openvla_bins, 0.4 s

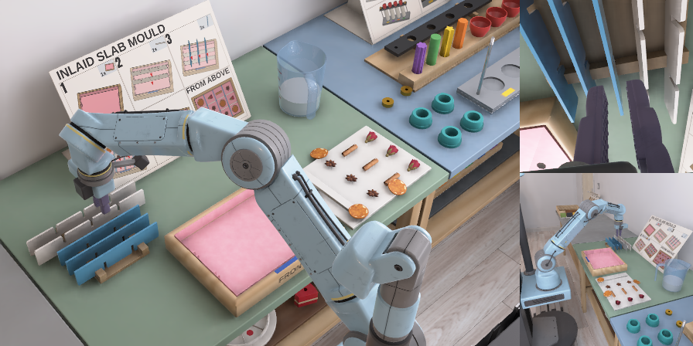R -313 66 1515, 0 70 72, -66 -54 52, 15. Base. Camera 2014, 0 -70 -71

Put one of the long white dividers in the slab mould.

115 136 143 126 129 129 52 128 128 128
